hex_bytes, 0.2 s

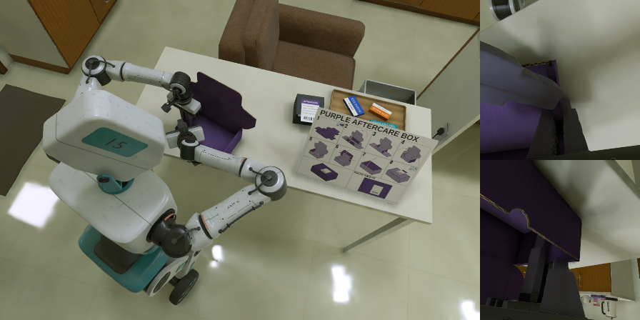R -184 1076 688, -25 58 78, -95 1 -31, 0. L -165 1144 732, 0 100 0, -85 0 53, 9. Base. Camera 1165, 4 90 44, 100 -5 0

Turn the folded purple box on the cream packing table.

78E7FD785800800800FEB80B8067D880580A800FFF800800800
